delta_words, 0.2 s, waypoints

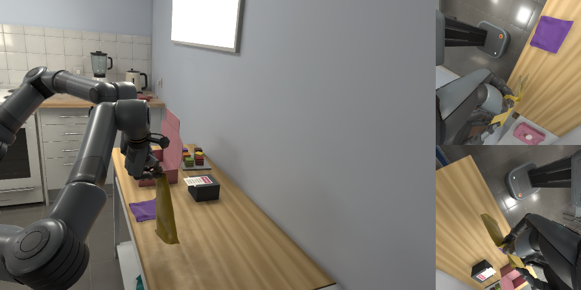R -142 371 819, 45 52 73, -56 80 -22, 0, tips 15 42 124, 24 51 125, 6 53 126, -13 48 121. L -177 371 910, 82 53 -19, 57 -80 21, 0, tips 17 -42 123, 24 -55 124, 6 -52 125, -13 -48 121. Base. Camera 1478, 3 32 95, 100 -9 0

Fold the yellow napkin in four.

R left 19 down 20 near 7 tipaway 0t507535482i498478490m500486493r500500500 L left 19 down 21 near 5 tipaway 0t504472486i499517492m500511494r500500500 B500500500
